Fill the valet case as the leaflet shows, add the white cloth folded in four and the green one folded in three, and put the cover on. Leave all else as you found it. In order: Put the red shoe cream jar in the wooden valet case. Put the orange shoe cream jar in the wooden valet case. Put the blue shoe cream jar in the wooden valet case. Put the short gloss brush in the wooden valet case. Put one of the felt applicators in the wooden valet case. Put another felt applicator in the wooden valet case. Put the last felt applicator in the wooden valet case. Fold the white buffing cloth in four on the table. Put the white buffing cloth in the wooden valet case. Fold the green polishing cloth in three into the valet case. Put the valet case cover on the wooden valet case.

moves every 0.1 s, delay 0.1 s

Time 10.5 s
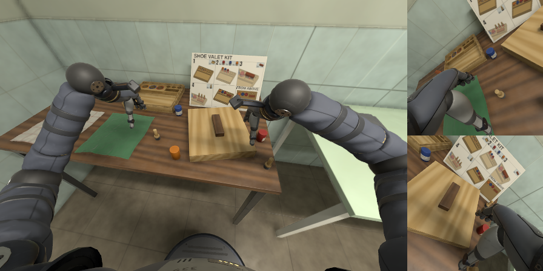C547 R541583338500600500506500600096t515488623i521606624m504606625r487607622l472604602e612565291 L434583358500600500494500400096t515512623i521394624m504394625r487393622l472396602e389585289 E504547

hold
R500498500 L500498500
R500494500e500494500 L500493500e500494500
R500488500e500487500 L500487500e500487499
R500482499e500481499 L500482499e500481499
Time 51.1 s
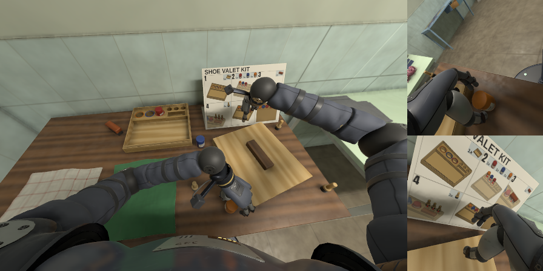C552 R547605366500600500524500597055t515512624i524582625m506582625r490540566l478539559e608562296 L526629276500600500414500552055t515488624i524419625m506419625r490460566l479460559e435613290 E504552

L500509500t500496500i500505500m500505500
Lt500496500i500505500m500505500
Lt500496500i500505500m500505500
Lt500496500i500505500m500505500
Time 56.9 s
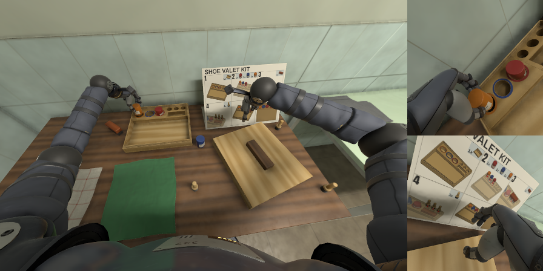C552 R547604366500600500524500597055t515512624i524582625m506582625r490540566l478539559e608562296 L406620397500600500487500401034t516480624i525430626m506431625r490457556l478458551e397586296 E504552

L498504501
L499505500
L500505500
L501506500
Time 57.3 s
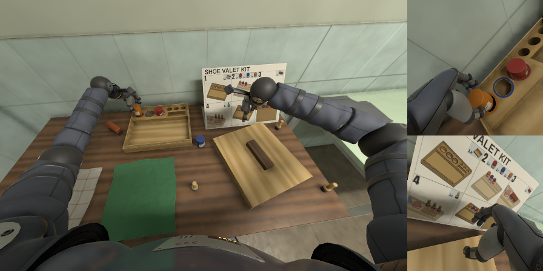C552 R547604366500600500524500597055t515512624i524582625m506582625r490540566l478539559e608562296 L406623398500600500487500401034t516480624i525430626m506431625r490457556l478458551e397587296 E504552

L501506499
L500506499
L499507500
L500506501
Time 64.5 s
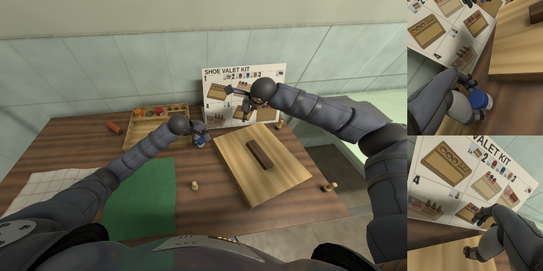C552 R547605366500600500524500597055t515512624i524582625m506582625r490540566l478539559e608562296 L496630349500600500449500414037t515483624i524431625m506431626r490460566l479461559e418609289 E504552

L494466505500499500500r500500497l501500497
L488458508500498500500t502477495i499512497m500511496r500500497l501499498
L480457513500496500500t502474494i498513497m500512496r500500497l501500498
L474460517500495500500t502471492i498514496m500513495r500500497l500500498
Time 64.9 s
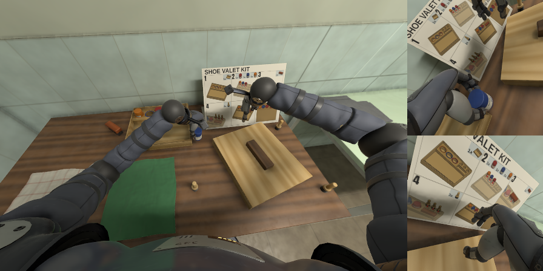C552 R547605366500600500524500597055t515512624i524582625m506582625r490540566l478539559e608562296 L490613353500600500452500413034t515481624i524431625m506432625r490460561l479460555e417603296 E504552

L468465521500494500500t502470492i498515496r500500497l500500498
L464471523500493500500t502471492l500500498
L461481525500493500500m499514495r500499497l500499498
L459489527500494500500
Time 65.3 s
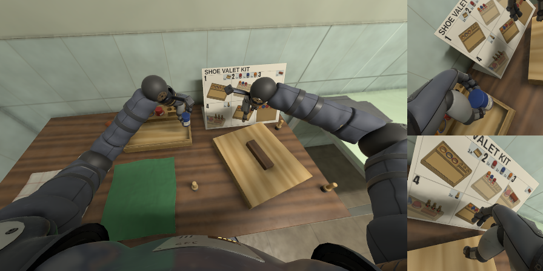C552 R547605366500600500524500597055t515512624i524582625m506582625r490540566l478539559e608562296 L477601361500600500459500409034t515481624i524431625m506432625r490460559l479460553e413597299 E504552

L458495529500494500500
L457499529500494500500r500499499l500499499
L457500528501494501500
L457499528501494501500
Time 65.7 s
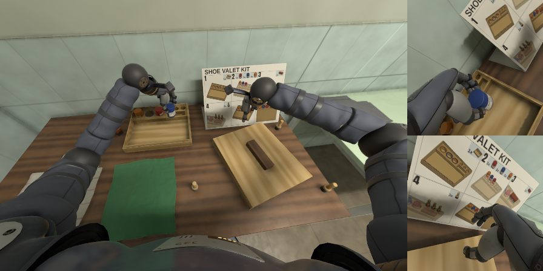C552 R547605366500600500524500597055t515512624i524582625m506582625r490540566l478539559e608562295 L456599375500600500469500405034t515481624i524431625m506432625r490458557l478459551e405591299 E504552

L457499528500494500500r499499499
L458501528500494500500
L458505528501493500500
L459511527501493500500
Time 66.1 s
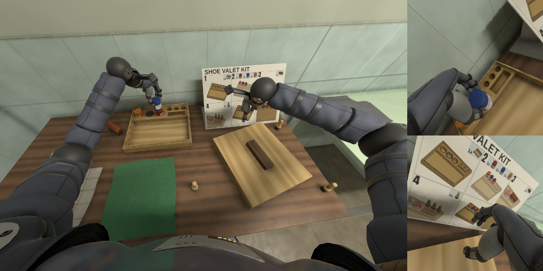C552 R547605366500600500524500597055t515512624i524582625m506582625r490540566l478539559e608562295 L438600388501600500478500402034t515481624i524431625m506432625r490458556l478459551e402587299 E504552

L462518525500494501500
L465524523500495501500
L474530517501496500500
L483533512501497500500
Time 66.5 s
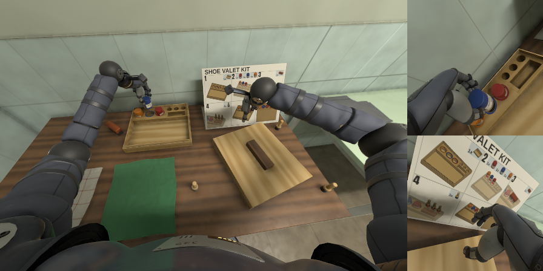C552 R547605366500600500524500597055t515512624i524582625m506582625r490540566l478539559e608562295 L422610397500600500486500401034t515481624i524431625m506432625r490458556l478459551e402586300 E504552

L492530506
L497522502
L500512500
hold
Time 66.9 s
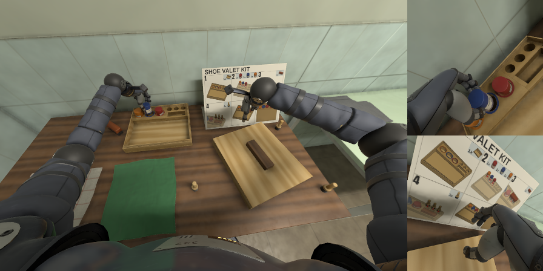C552 R547605366500600500524500597055t515512624i524582625m506582625r490540566l478539559e608562295 L420621399500600500487500401034t515481624i524431625m506432625r490458556l478459551e403589299 E504552

hold
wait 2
L500500500
L500502501
L501503501
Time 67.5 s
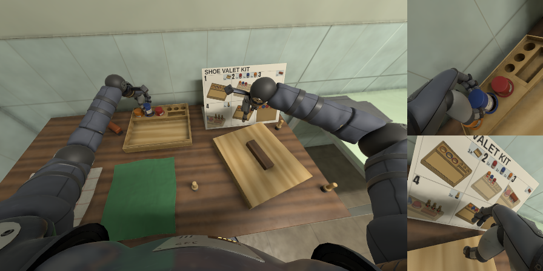C552 R547605366500600500524500597055t515512624i524582625m506582625r490540566l478539559e608562296 L420621400500600500487500401034t515481624i524431625m506432625r490458556l478459551e403589299 E504552

L502504501
L501505500
L500505500
L500505500
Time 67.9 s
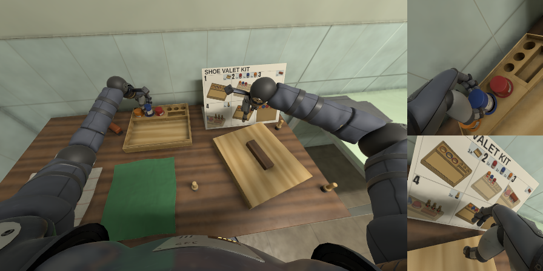C552 R547605366500600500524500597055t515512624i524582625m506582625r490540566l478539559e608562296 L420623400500600500487500401034t515481624i524431625m506432625r490458556l478459551e404590299 E504552

L500506499
L500506499
L500506500
L500505500
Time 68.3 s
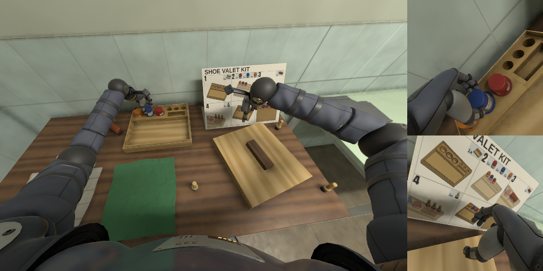C552 R547605366500600500524500597055t515512624i524582625m506582625r490540566l478539559e608562295 L420626400500600500487500401034t515481624i524432625m506432625r490458556l478459551e404591298 E504552

L500505500
L500504500
L500504500
L500505500
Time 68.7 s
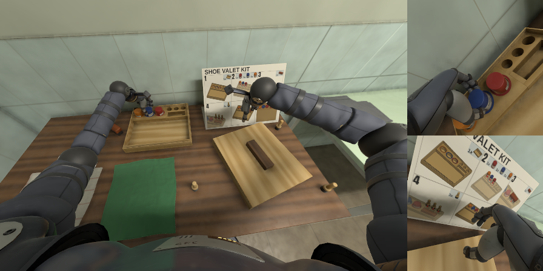C552 R547605366500600500524500597055t515512624i524582625m506582625r490540566l478539559e608562296 L420628400500600500487500401034t515481624i524432625m506432625r490458556l478459551e404592298 E504552

L500506500
L500505500
L501505499t504470492r500499500
hold
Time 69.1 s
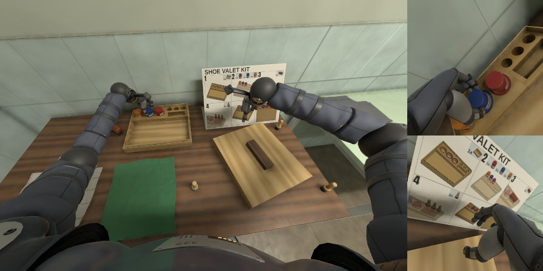C552 R547604366500600500524500597055t515512624i524582625m506582625r490540566l478539559e608562296 L420629400500600501487501401034t515481624i524432625m506432625r490457556l478459551e405592298 E504552

hold
Lt503479495i498511497m500510496
L500502499t501494499i499503499m500503499
L500493499t500501500i500499500m500499500
L498481499t500502500i500498500m500498500
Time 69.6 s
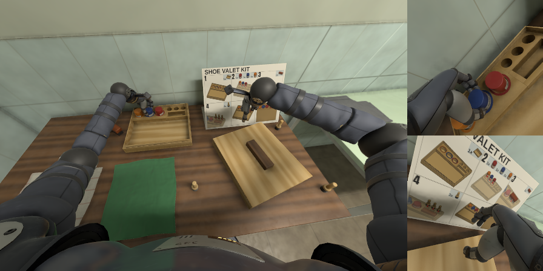C552 R547605366500600500524500597055t515512624i524582625m506582625r490540566l478539559e608562296 L420629400500600500487500401036t515482624i524431625m506431625r490457556l478459551e405592298 E504552

L490469494500502500500t500503500i500497500m500497500
L481465487500506500500t500503500i500495500m500495500r500501500
L470472481500510500500t500510500i500487500m500486500r500500503l500501504
L461481477500512500500i500487500m500486500r500502505l500501503
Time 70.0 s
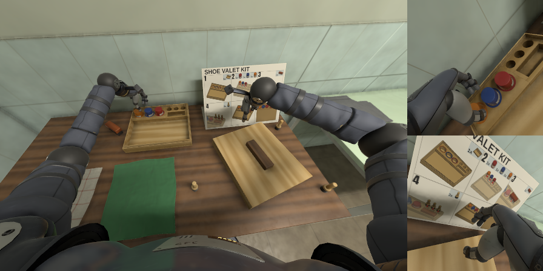C552 R547604366500600500524500597055t515512624i524582625m506582625r490540566l478539559e608562296 L412615395500600501479501402049t515487625i524423625m506424626r490458557l478459552e397588296 E504552

L457490474500513500500r500501504l501502506
L457496473499513500500t500502500i500496500r500503504l501501504
L457501473499513500500r500502504l500500503
L457505474500512500500l500500502
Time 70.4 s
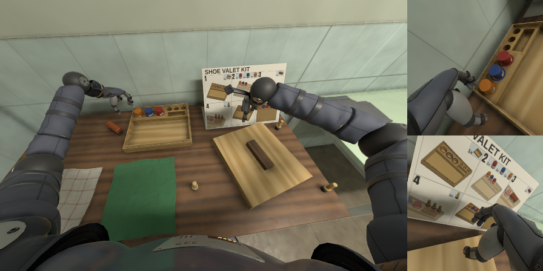C552 R547605366500600500524500597055t515512624i524582625m506582625r490540566l478539559e608562296 L394613383500600500460500408064t515493624i524414625m506414626r490461563l478461558e386585286 E504552

L460509476500511500500r500500502
L464512478499511500500
L475514484499508500500r500499501l501500501
L486513491500504500500r500499501
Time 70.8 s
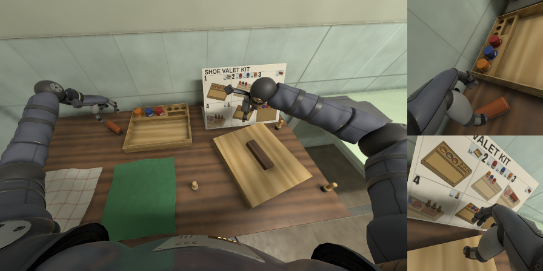C552 R547604366500600500524500597055t515512624i524582625m506582625r490540566l478539559e608562296 L379618374500600500447500416064t515493625i524414625m506414626r490461565l478461559e381583280 E504552

L495508497
hold
hold
L500500500
L500502500t500496500i500504500m500504500
